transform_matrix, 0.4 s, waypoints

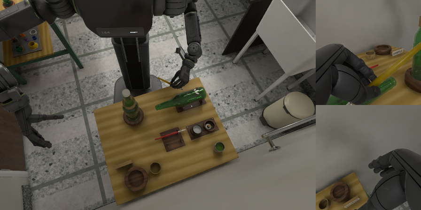R 548 -189 422, 11 75 -65, 84 -42 -34, 81, tips 13 -10 103, 18 89 104, 3 90 105, -11 90 102, -24 88 86. L 248 230 153, 27 -64 -72, -95 -7 -30, 6, tips 13 -28 105, 17 -47 106, 4 -47 105, -11 -47 103, -23 -42 92. Base. Camera 692 121 998, -36 3 -93, 3 100 2
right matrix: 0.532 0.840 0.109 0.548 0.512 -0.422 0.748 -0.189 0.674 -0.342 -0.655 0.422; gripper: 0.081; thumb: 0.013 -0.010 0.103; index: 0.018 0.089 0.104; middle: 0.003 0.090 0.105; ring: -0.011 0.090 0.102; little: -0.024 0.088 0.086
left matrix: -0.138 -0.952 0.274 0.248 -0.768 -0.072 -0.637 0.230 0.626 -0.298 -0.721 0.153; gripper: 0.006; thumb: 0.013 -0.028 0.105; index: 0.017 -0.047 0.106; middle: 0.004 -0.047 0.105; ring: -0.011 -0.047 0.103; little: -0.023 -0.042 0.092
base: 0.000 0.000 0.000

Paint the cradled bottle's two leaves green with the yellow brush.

left matrix: -0.138 -0.952 0.274 0.262 -0.768 -0.072 -0.637 0.233 0.626 -0.298 -0.721 0.144; gripper: 0.000; thumb: 0.013 -0.040 0.101; index: 0.017 -0.038 0.103; middle: 0.004 -0.045 0.104; ring: -0.010 -0.045 0.102
